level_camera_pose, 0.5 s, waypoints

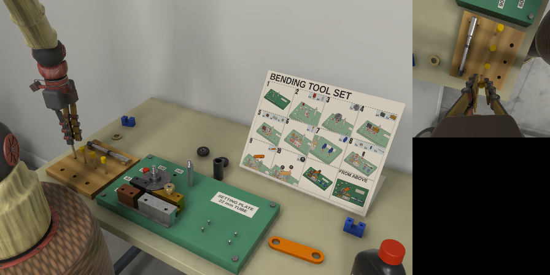R -436 650 1001, 0 100 0, -25 0 -97, 14. Base. Camera 754, -2 55 83, 100 3 0
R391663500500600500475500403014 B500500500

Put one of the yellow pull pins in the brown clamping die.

R397644493500600499475500403000
